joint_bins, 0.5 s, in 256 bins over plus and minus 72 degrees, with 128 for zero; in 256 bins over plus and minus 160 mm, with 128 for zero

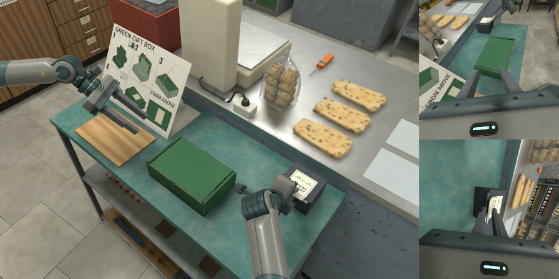R joints 90 50 -83 95 -127 62 -37, 830 -341 98, 76 -1 -65, 65 -1 76, 17. L joints 111 51 -101 99 -56 47 -26, 685 150 186, 32 -70 -64, -91 -41 0, 60. Torso joints 529. Base. Camera 255 -506 933, 52 43 -74, 65 -76 0

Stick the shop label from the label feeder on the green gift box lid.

128 128 128 129 127 128 128 0 128 128 128 128 128 128 128 119 128 128 128 128
